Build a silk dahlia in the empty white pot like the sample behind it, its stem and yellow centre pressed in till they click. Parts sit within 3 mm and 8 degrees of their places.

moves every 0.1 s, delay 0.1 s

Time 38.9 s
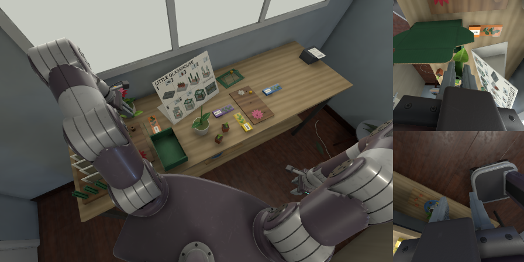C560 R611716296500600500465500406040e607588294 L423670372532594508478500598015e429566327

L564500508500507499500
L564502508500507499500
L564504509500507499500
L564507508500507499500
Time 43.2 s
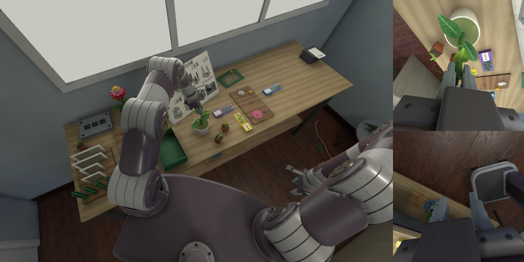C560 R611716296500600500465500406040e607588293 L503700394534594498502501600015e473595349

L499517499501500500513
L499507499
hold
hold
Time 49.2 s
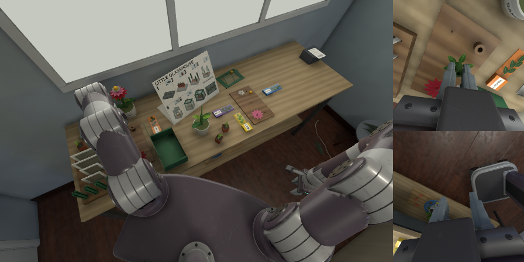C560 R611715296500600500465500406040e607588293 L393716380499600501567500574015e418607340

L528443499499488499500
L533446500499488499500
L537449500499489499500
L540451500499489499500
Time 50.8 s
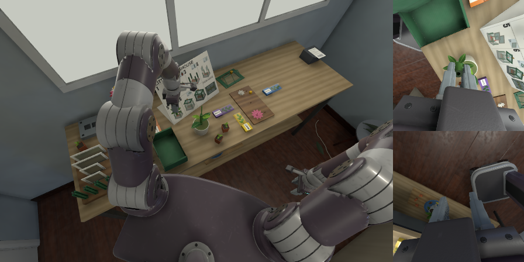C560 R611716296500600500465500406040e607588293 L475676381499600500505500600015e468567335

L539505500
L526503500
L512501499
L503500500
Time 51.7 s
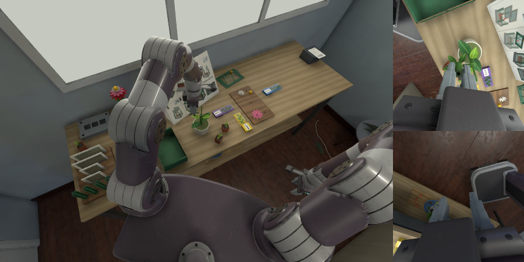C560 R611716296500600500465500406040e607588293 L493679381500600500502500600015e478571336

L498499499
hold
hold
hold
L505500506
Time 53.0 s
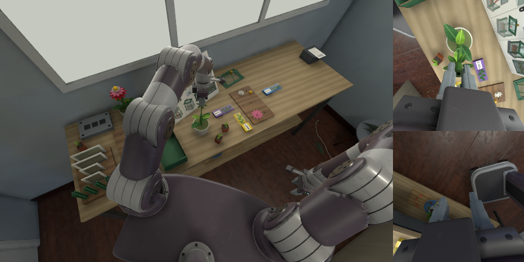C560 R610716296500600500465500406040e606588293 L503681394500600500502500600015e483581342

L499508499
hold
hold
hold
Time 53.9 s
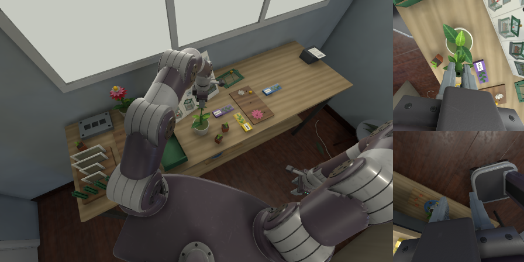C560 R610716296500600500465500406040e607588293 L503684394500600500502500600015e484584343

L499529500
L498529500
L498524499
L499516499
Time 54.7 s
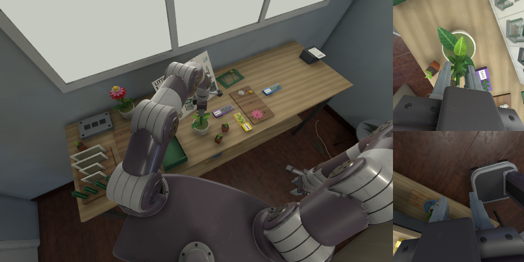C560 R610716296500600500465500406040e607588293 L503701394500600500502500600028e485596347

L498498499
L494491500
L487483499
L473478495500501500500
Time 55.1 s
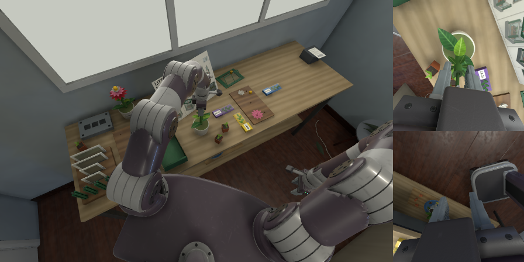C560 R610716296500600500465500406040e606588293 L502699394500600500502500600028e485595346

L459477489499502500512
L449478481499504500500
L446479473500506500500
L446479469500507500500
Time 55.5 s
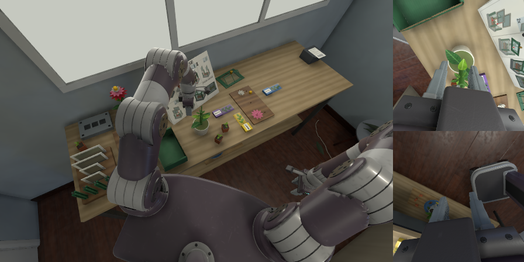C560 R610716296500600500465500406040e607588293 L485690388500600500506500600040e475583344

L446478468499508500500
L447479468499508501500
L447480469499507501500
L446482468499507501500
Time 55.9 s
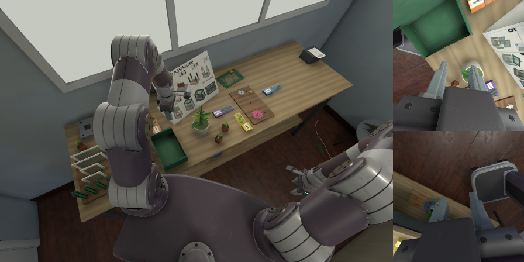C560 R611716296500600500465500406040e607588293 L462681375500600501517499598040e462569336

L445484468499507500500
L444490467499507500500
L443495467499508501500
L444502467499508501500
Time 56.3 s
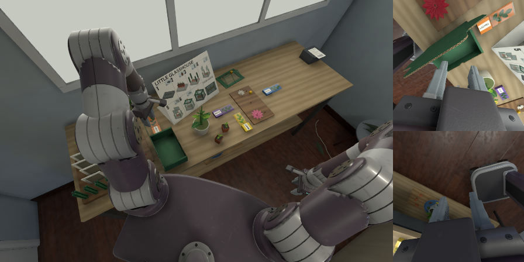C560 R611716296500600500465500406040e607588293 L439676362501600501527499596040e449560327

L447510468499508501500
L454526473500508501500
L462542477500508501500
L470553483500507501500
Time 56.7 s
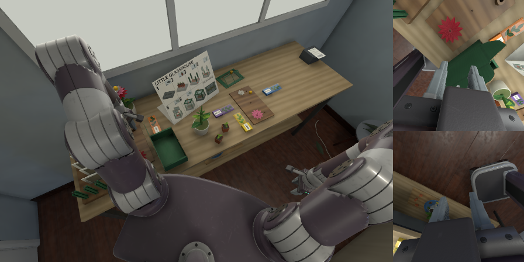C560 R611716296500600500465500406040e607588294 L419684351501600500539499592040e435562323

L478558486500507501500
L485561490500506501500
L491562494500505501500
L496559496500504501500
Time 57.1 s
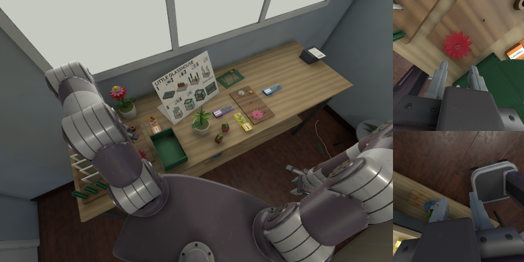C560 R611716296500600500465500406040e607588293 L410709346501600500547500588040e422582328

L499553497501503501500
L500541499501503501500
L501527499
L500513499
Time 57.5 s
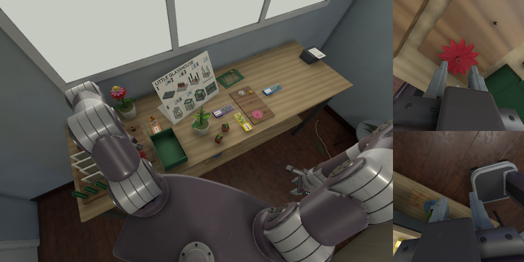C560 R611715296500600500465500406040e607588293 L410729345500600499551501586040e418602332

L500504499
hold
hold
hold
L502506498500500500483
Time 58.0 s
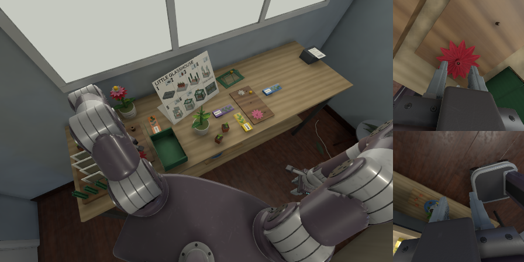C560 R611716296500600500465500406040e607588293 L410731345500600500551500586040e418606333

L504514497
L504518497
L504519497
L503516498
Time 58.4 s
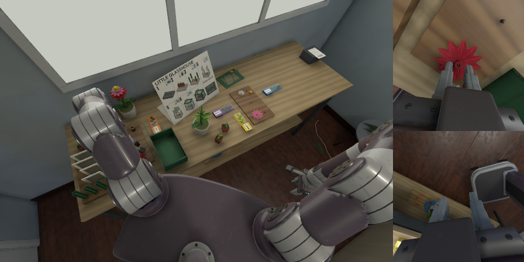C560 R611716296500600500465500406040e607588293 L411735345500600499551501586023e418611334

L501512498
L500507499
L500504499501500500489
L500502499
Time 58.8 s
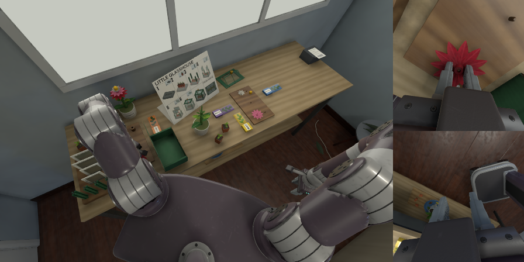C560 R611716296500600500465500406040e607588293 L412742344500600500551500586023e418617334

hold
hold
L500499499
L500491499500500500496
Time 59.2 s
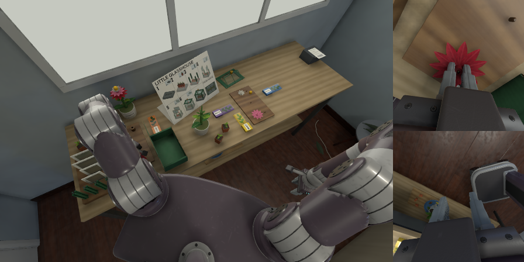C560 R611716296500600500465500406040e607588293 L412743344500600500551500586015e418617334

L500481499
L500469499
L500459499500499500500
L500449500499497499500
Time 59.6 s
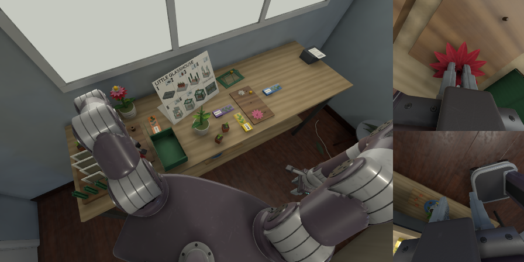C560 R611716296500600500465500406040e607588293 L412735344499600501551500586015e419609333

L501442500499495499500
L502439500499493500500
L503438500499492500500
L506438502499493499500
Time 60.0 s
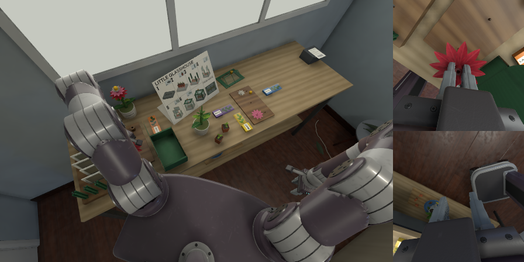C560 R611716296500600500465500406040e607588293 L412715344500600501547500588015e422587330

L510440503500493499500
L516441506500492499500
L523446509499491499500
L534460514499491499500
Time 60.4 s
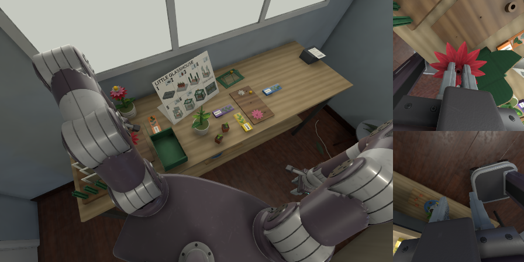C560 R611716296500600500465500406040e607588294 L416686346499600501535499594015e431565322

L545474518499492500500
L553487521500492500500
L556495523500492499500
L557500523500492498500
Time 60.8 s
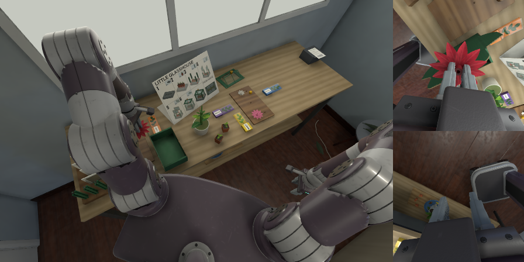C560 R611716296500600500465500406040e607588294 L434674354498600500523501597015e445557321

L557502522500493499500
L557504523501493499500
L557506523501492499500
L557508522501492499500
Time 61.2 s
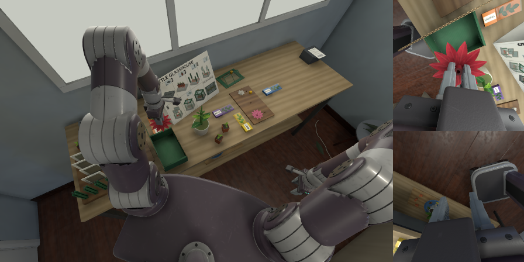C560 R611716296500600500465500406040e607588293 L458675363499600499512501599015e459559326

L556510522501493499500
L552510521
L546509518500498499500
L535506513
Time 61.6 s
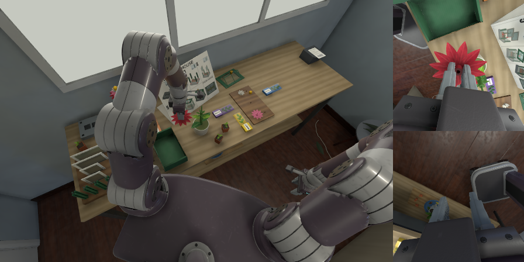C560 R610716296500600500465500406040e606588293 L481679373499600500503500600015e472566332

L523504509501499499500
L511502504
hold
hold
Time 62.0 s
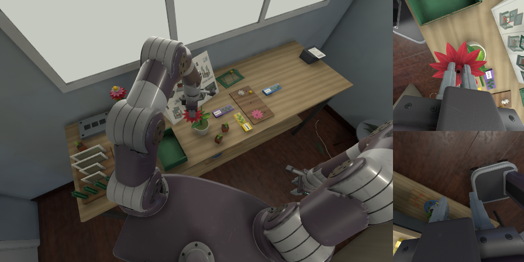C560 R610716296500600500465500406040e606588293 L492681377499600500502500600015e478570335

L499499500
L500499501
L505500509
L512500518
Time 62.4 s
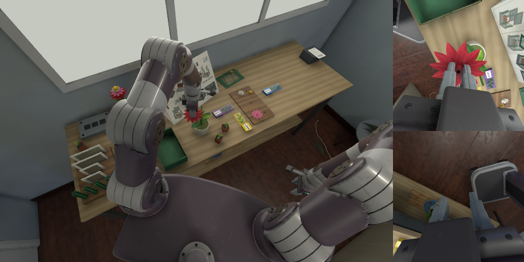C560 R611716296500600500465500406040e607588293 L492681377500600500502500600015e478570335

L518500528
L521501533500500499500
L519501529
L513500520
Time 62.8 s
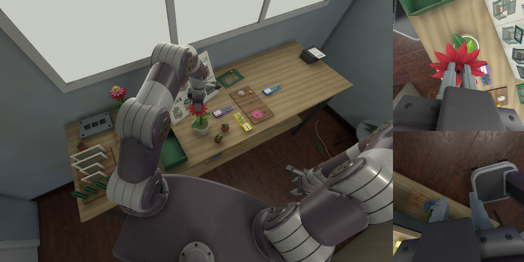C560 R610716296500600500465500406040e606588293 L499681388499600499501501600015e482578340

L506502510
L501505502
L499506499
L499507499
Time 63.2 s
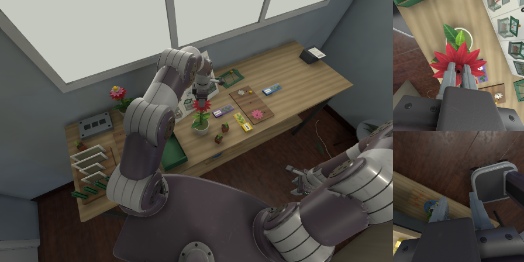C560 R610716296500600500465500406040e606588293 L503683394500600500502500600015e484583343

L499505500
hold
hold
hold
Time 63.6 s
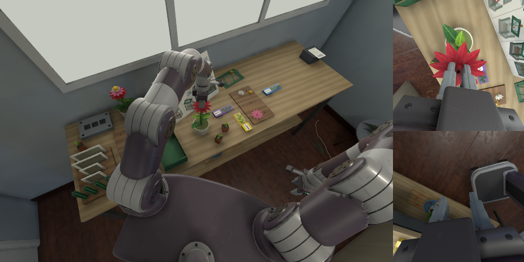C560 R610716296500600500465500406040e606588293 L503685394500600500502500600015e484585343

hold
L498507499
L499515499
L499520499
L499521499
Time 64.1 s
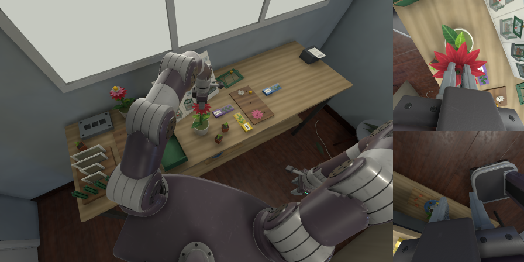C560 R610716296500600500465500406040e607588293 L503689394500600500502500600015e484587344

L498517499
L499511499500500500510
L499505499500500500507
hold
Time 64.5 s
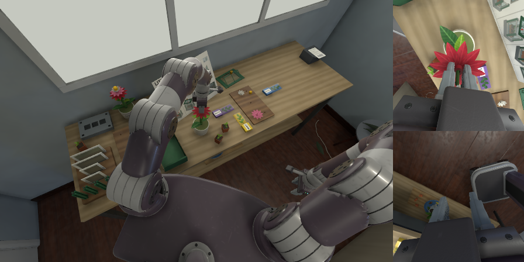C560 R610716296500600500465500406040e607588293 L503696394500600499502501600025e485592346

hold
L498498499
L494491499
L486483499
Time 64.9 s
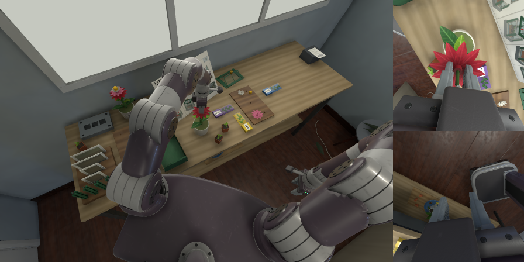C560 R610716296500600500465500406040e606588293 L503696394500600499502501600022e485593346

L470478497
L455476495500500500538
L445475492
L441475489
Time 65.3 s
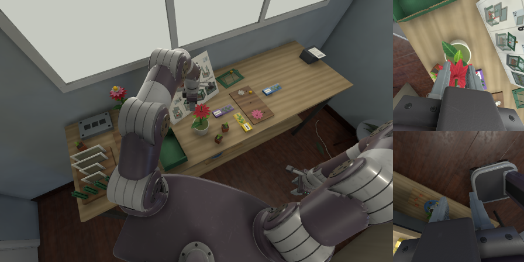C560 R610716296500600500465500406040e606588293 L489687393500600500502500600046e477583344

L443477488
L448480489
L460484491
L473489494
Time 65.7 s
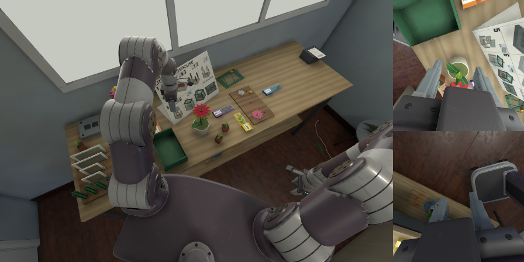C560 R611716296500600500465500406040e607588293 L467678389500600500502500600060e464572340

L486494496
hold
L499499499500500500500
hold
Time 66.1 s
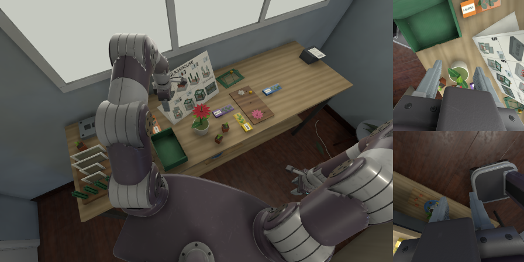C560 R611716296500600500465500406040e607588293 L462676388500600500502500600060e460570338

hold
hold
B501497504
B502492512
B503485521
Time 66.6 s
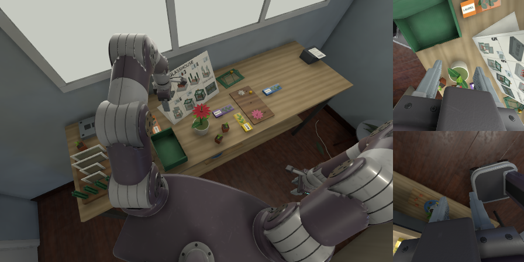C560 R611716296500600500465500406040e607588294 L461676388500600500502500600060e460570338

B504480530
B506474538
B508469545
B510463553
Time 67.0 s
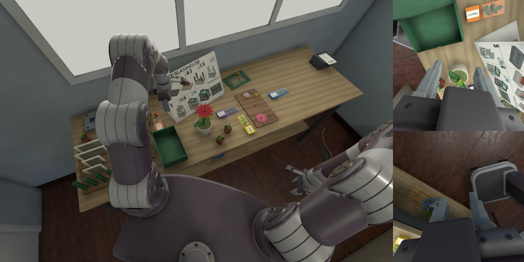C560 R611715296500600500465500406040e607588293 L462676388500600500502500600060e461570338

B511460560
B512456566
B513452570
B514449574
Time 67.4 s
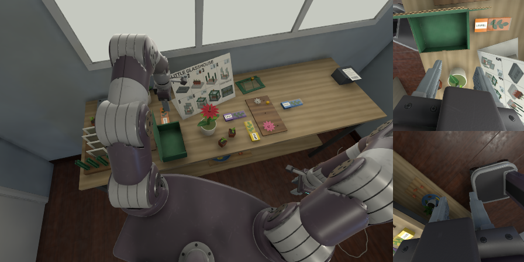C560 R611716296500600500465500406040e607588293 L462676388500600500502500600060e460570339

B515447579
B516446581
B516444583
B516444584
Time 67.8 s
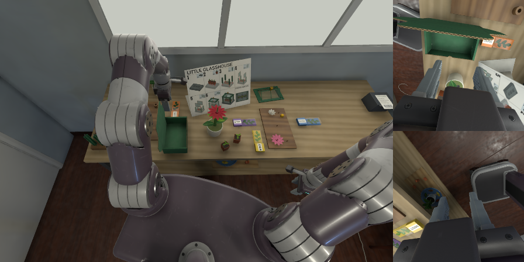C560 R611716297500600500465500406040e607588294 L462675388500600500502500600060e460570339

B516444583
B516445581
B515446580
B515449577
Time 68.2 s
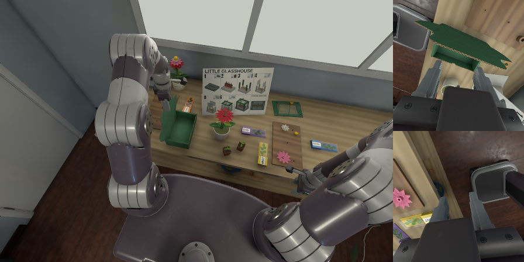C560 R611716296500600500465500406040e607588294 L461676388500600500502500600060e460570339

B514451573
B513454568
B511457562
B510462556
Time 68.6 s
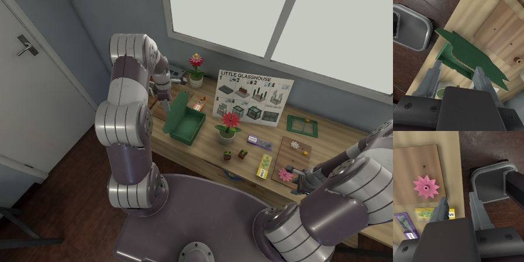C560 R610716296500600500465500406040e606588294 L461676388500600500502500600060e460570339

B508467549
B507472541
B505477533
B504483525
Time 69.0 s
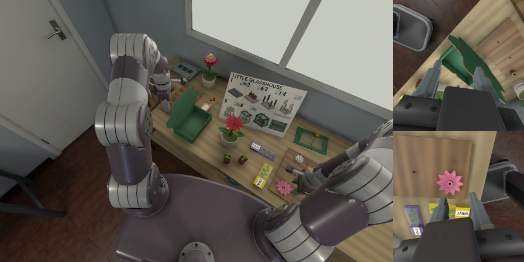C560 R610716296500600500465500406040e606588293 L461675388500600500502500600060e459570338

B503489517
hold
hold
hold
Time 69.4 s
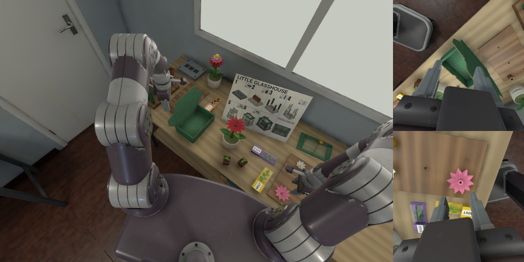C560 R610716296500600500465500406040e606588293 L461676388500600500502500600060e459570338

hold
hold
hold
hold
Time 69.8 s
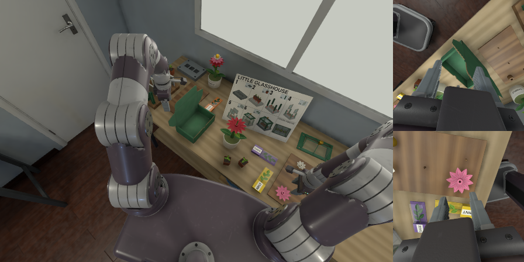C560 R611715296500600500465500406040e607588293 L462676388500600500502500600060e460570338

hold
hold
R498506499500500500482
R498515499
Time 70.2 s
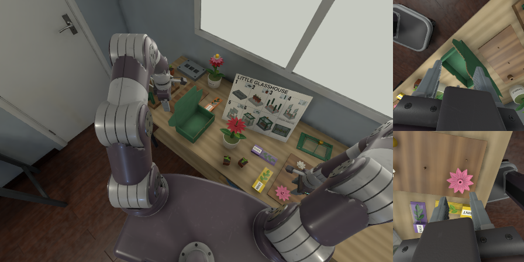C560 R611716296500600500465500406040e607588293 L461676388500600500502500600060e460570338

R498524498
R498530498
R498533498
R497534498
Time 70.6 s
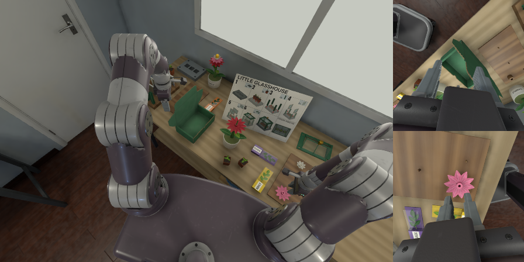C560 R610724296499600499465499406022e609598295 L461676388500600500502500600060e460570338

R497529498
R497523498501500499500
R498517499
R499512499
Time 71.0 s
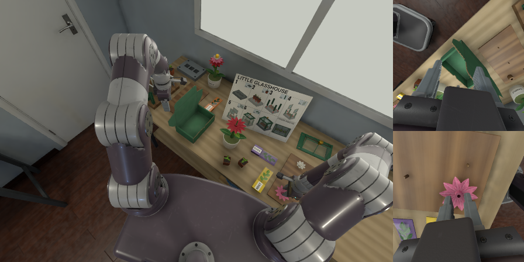C560 R609737295499600499465499406022e609611296 L461676388500600500502500600060e460570338

R500507499
R500504499500500500490
R499502500
R499499500
